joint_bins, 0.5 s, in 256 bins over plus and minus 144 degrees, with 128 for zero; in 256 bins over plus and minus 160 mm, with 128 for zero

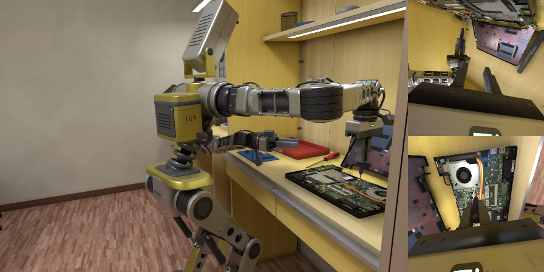R joints 79 103 -78 111 93 -91 -70, 291 -495 125, 0 0 -100, -98 21 0, 13. L joints 32 -3 -89 108 -34 -42 62, 260 -274 140, 46 -89 0, 89 46 0, 36. Torso joints 311. Base. Camera -572 -837 399, 58 78 -22, 80 -60 -5

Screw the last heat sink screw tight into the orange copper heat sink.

128 128 128 128 128 128 185 1 128 128 128 128 128 128 128 83 128 128 128 128
